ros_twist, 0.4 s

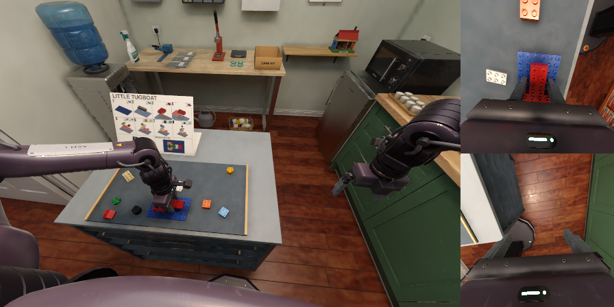R 439 -334 206, 0 0 -100, 0 -100 0, 110. L 382 281 54, 0 0 -100, -100 -6 0, 42. Base. Camera 133 12 671, 66 10 -75, 16 -99 0

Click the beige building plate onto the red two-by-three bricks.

right_twist: {linear: {x: -0.001, y: -0.001, z: 0.000}, angular: {x: 0.00, y: 0.00, z: 0.00}}
right_gripper: {position: 0.110}
left_twist: {linear: {x: 0.030, y: 0.079, z: 0.076}, angular: {x: 0.01, y: -0.01, z: 0.23}}
left_gripper: {position: 0.077}
cmd_vel: {linear: {x: 0.000, y: 0.000}, angular: {z: 0.000}}
